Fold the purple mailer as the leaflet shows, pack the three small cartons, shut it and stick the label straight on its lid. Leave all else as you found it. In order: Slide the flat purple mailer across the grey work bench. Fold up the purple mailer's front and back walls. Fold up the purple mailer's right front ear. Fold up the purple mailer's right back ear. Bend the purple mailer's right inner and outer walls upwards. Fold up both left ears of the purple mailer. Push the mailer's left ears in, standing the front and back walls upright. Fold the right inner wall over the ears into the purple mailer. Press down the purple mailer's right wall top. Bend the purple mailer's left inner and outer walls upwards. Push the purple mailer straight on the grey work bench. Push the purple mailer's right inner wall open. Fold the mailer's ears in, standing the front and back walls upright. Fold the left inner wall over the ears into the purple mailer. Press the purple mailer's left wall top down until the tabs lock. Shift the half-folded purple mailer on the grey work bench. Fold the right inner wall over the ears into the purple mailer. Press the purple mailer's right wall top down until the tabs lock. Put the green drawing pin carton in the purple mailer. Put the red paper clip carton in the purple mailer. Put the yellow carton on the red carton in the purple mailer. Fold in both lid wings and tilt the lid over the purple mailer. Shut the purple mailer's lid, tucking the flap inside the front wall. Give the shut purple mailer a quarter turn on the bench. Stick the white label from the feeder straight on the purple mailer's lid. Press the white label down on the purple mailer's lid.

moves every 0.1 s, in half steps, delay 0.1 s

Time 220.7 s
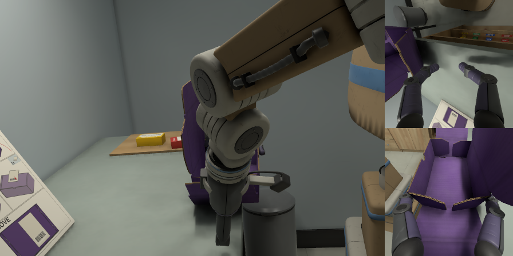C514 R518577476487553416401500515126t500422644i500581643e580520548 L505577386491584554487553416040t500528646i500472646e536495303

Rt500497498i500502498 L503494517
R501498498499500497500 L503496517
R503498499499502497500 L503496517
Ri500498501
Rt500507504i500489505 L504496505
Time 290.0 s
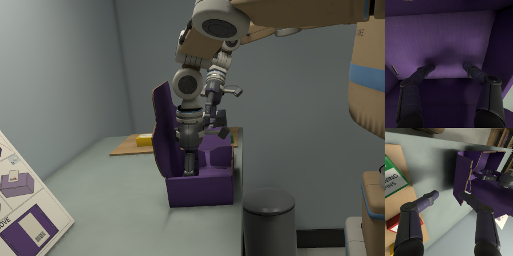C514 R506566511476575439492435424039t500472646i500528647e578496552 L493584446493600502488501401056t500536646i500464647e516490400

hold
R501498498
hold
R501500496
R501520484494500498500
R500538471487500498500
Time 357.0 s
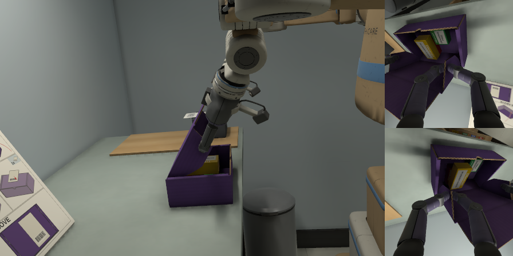C514 R508557476451580466509465407000t500495643i500507646e566493547 L502557427461580546468535412000t500504643i500492646e525488343

R525540495503494535500 L523542498505506537500
R520540494505494537500t500522488i500461471 L522542500505508537500
R516526498504496527500t500510496i500481491 L517530497502504525500
R510508499t500499500i500501500
Rt500497500i500503500 L506502499501502503500
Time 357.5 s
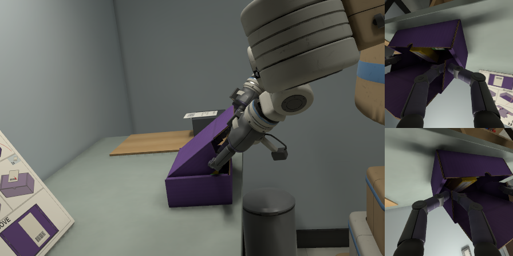C514 R511566475432565466520473406000t500494644i500508647e572508553 L505565427443565550457528414000t500504643i500492646e528504338

Rt500496499i500504499
Ri500503499
Rt500498500
Rt500499500
hold
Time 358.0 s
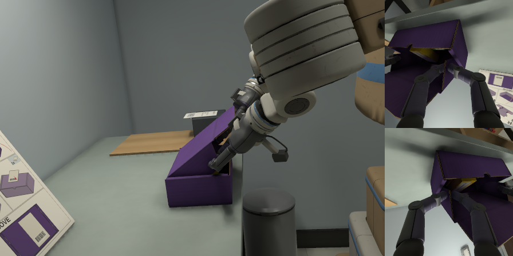C514 R512566475432565466521473406006t500489644i500512646e573508554 L505565427442564550456528414000t500504643i500492646e529506337

Lt500478487i500543464
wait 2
Rt500501500
hold
R499498497
Li500544463
hold
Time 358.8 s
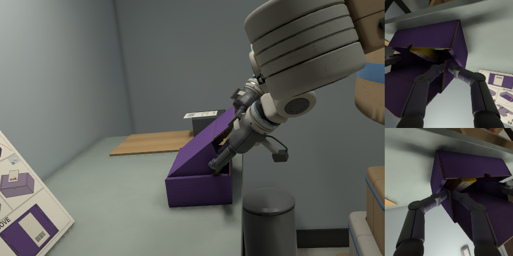C514 R512566475432565466521473406007t500488644i500512646e573508554 L506565427442564550456528414000t500504643i500492646e529506337

hold
R518484502494490498500t500493501i500507500
R532470506492480495500t500490501i500508500
R534462529490470486500t500489502
R529464547493464481500t500492501i500507500
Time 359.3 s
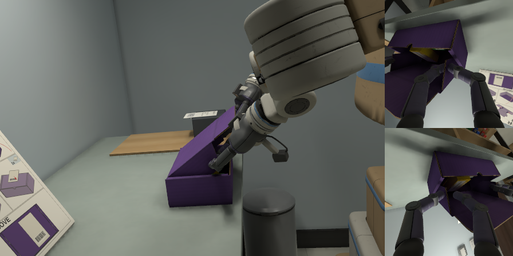C514 R516562476437566458528469409020t500481645i500518646e576507557 L506565427443564551456528415000t500504643i500492646e529506337

R527458546503456492500t500497501
R532456528513448509500
R536454504521446523500
R535454487523450531500e508466505 Lt500479488i500544462
R534458474522452536500
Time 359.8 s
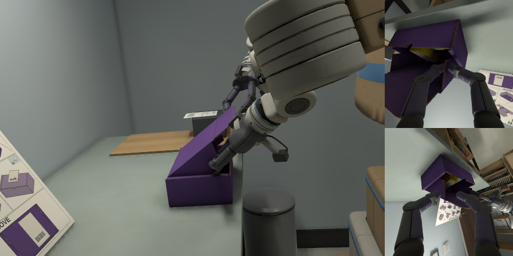C514 R524552482455568442564479426030t500476646i500523646e587498567 L506565427443564551456528415000t500504643i500492646e529506337

R532460469523452539500
R526464460521456540500
R518470450519460544500
R510478437517462547500
R505484427518462550500
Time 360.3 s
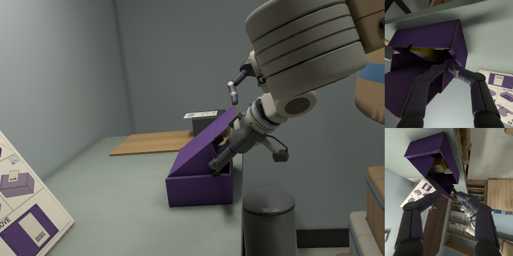C514 R530543472455563437588519456030t500477646i500523646e586493566 L506565427443564551456528415000t500505643i500492646e529506337

R499488418517464551500
R495492416514468552500 Li500544461
R491498422510472550500
R486502434508476546500e471548464
R473510449505484539500
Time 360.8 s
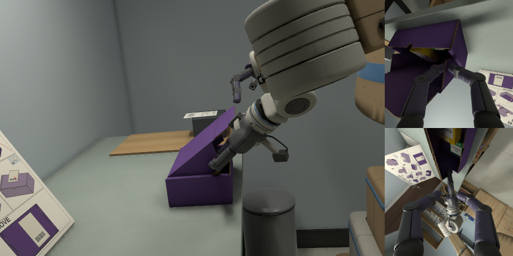C514 R528541452449551431578561487030t500477646i500523646e574500557 L506565427443564551456528415000t500505643i500492646e529506337

R466520464503490533500
R460528477500494529500
R460528481499498528500t500505500i500496500 Lt500484492i500537472
R475518491498500518500 Lt500495498i500514493
R491508499t500505500 Lt500501500i500499500
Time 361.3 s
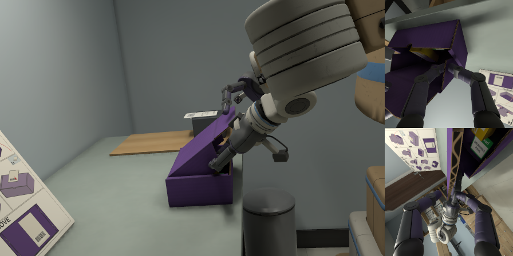C514 R518547443442538427560580494026t500479646i500522646e572514550 L506565427443564551456528415000t500505643i500492646e529506337

Rt500505500i500496500 Lt500503500i500497500
Rt500505500i500496500 Lt500504500i500497500
R502498501t500505500
Rt500500501i500496500
Rt500499500i500496501
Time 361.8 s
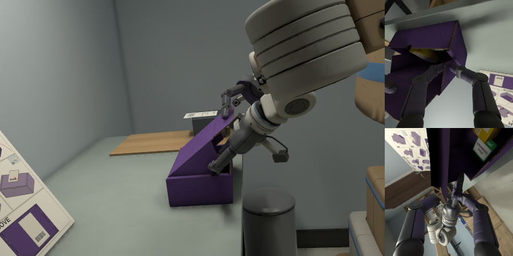C514 R518547443442536427558581493014t500485646i500516646e572516550 L506566427443565551456528415005t500509643i500488646e529506337

Lt500502501i500498500
Ri500496500 Lt500504502i500497500
Ri500494500 Lt500505502
Ri500494500 Lt500504502
Ri500495500
Ri500494500
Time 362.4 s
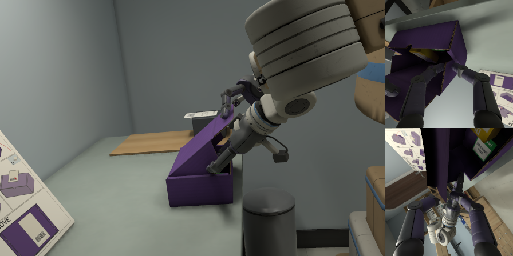C514 R518547443442536427558581493009t500484646i500509647e572517550 L506566427443565551456528415013t500514646i500485646e529506337

Rt500509497i500489495 Lt500501500
Rt500520491i500475484
Rt500530483i500464471
Rt500530481i500464469
Rt500530482i500463470
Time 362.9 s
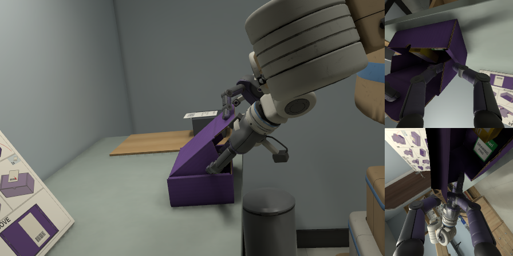C514 R518547443442536427558581493000t500488645i500501644e572517550 L506566427443565551456528415014t500516646i500485646e529506337

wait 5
L518482498502506497500t500505500i500495500
L533468490505514492500
L528462468505524484500
L513468447503532478500t500505500i500494500
L488476427500538474500t500516500i500484500
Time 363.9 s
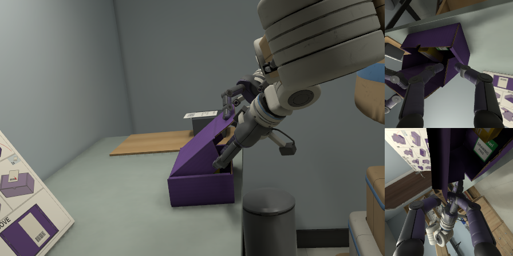C514 R518547443442536427558581493000t500489644i500501644e572517550 L510561424452567557450533420023t500520646i500481646e532502329

R500496500 L461490420499538476500t500527500i500473500
R497490501499500497500 L433502423501534479500t500526500i500473500
R492484502501500496500 L416510435505526482500
R488480504500500493500 L406508468509506472500
R486478503499500490500 L407502499509484461500
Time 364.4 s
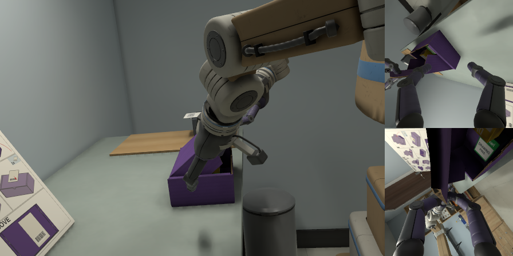C514 R517546443442537427560580493000t500489644i500501644e571515550 L499560406484572568437545437079t500549646i500453647e543498315

R486478503498500492500 L411496523507468452500i500499500
R488480504500500493500 L421494537507462452500
R488480504500500493500 L436496558507468459500
R483478503498500492500 L455502580506478476500
R483478503498500492500 L482510601505494496500
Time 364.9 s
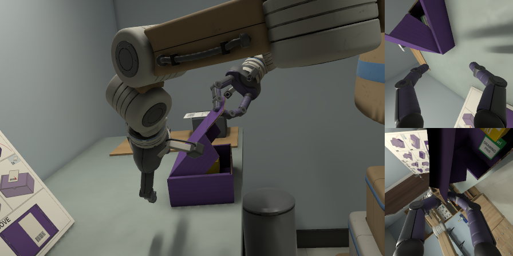C514 R512541444445541427566575493000t500489644i500501644e568507548 L476561414497569572476570432084t500551646i500450647e527500339

R486480503500500493500 L509516606502510516500e478514562
R486480503500500493500 L523518608501518524500
R486480503499500494500 L529516602502518525500
R487482501501500496500 L527514580501512520500
R490486501 L522506550
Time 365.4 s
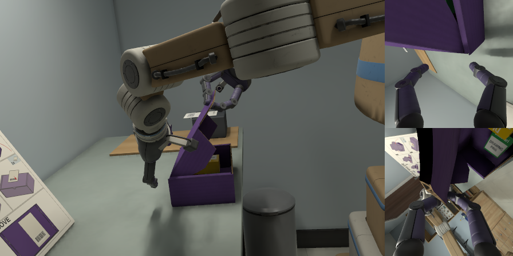C514 R508538444448544427571570492000t500489644i500501644e567503547 L478565438496567574464568436084t500551646i500450647e523503351

R494492501501500506500 L520500525502496501500
R496496502500500514500 L520496510503492492500
R507508500502500525500 L513496502502492494500
R517518499505500537500 L507496500
R521528497504500541500i500464471 L504498501500500500500
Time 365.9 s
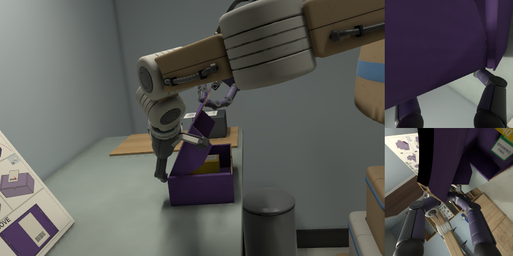C514 R506537444445541427565576493000t500489645i500501644e567504547 L482566445494566574464568436084t500551646i500450647e523505352

R516538498505500544500
R510538499505500544500e527576499
R503538502505500544500
R494540501506502542500 Lt500498500
R486544503508504543500
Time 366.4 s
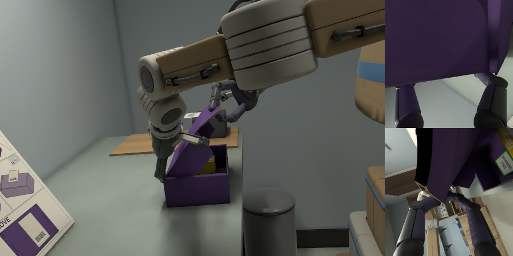C514 R510544444434518427530595497000t500488645i500500643e575525548 L482566445493566574464568436087t500554646i500450647e523505352

R480546501506504542500 Lt500495501
R476546501505502539500
R483532501504502527500i500464470 Lt500494501
Ri500462468 Lt500494501
Lt500495500i500505500
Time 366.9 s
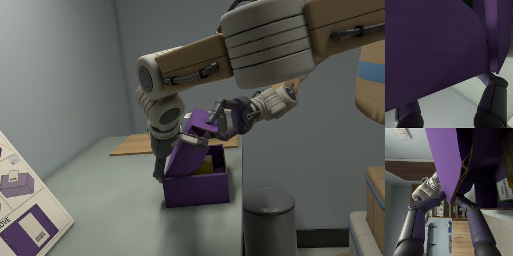C514 R506551445430499428499600500000t500489644i500502645e578535543 L481566445494567574463568436087t500553646i500450647e523505352

Lt500492500i500511500
Rt500523488i500469477 Lt500488500i500517499
R498508499501500496500t500508497i500488494 Li500512500
R498512499502500494500t500499500i500501500 Lt500492500i500504500
R499512497t500497500i500503500 Lt500496500i500497500
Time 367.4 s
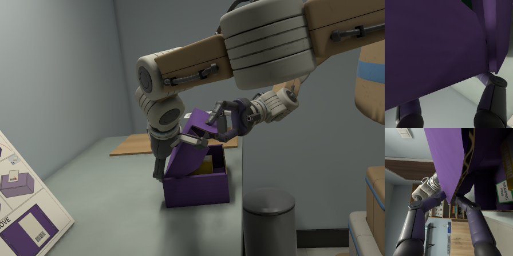C514 R506551445430499429498600500000t500488645i500502645e578535543 L481566445494566574463568436071t500549646i500462646e523505352

R499510497501500496500t500501500i500500499 L512498503t500498500i500494500
R499508497499500494500t500500499i500501499 Lt500500501i500493500
R501508498t500495500i500510500 Li500494500
R501508498t500492500i500516500 Lt500500501i500495500
R501508498t500492501i500515501 Li500496500
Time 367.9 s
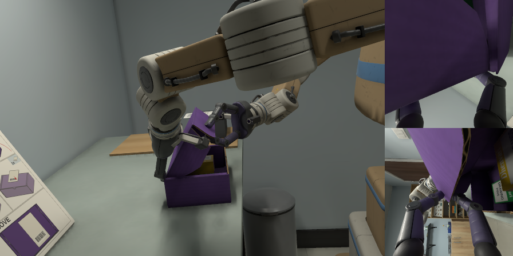C514 R506554445430501429501600500008t500482645i500506645e579536542 L482566445494566575464568436076t500549646i500457646e523505352

R501506498499500497500t500491501i500511501
R502506497500502493500t500488500i500510501 L508500503500500500500t500499499i500497500
R508508495499504483500t500481500i500514501 L509500501499502502500
R513510494500508471500t500483499 L509500501501504503500
R515512495498510463500t500488499 L510500499499504504500
